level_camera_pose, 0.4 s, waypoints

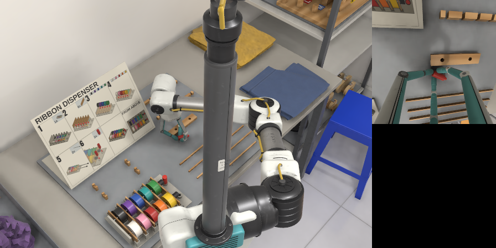R -35 1423 1188, 16 99 5, 95 -17 27, 13, tips 0 -9 200, 13 7 201, -14 7 201. Base. Camera 1449, 0 75 66, 100 0 0
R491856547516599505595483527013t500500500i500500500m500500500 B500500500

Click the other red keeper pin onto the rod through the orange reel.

R491843546516599505595483527000t500500499i491499497m508498498
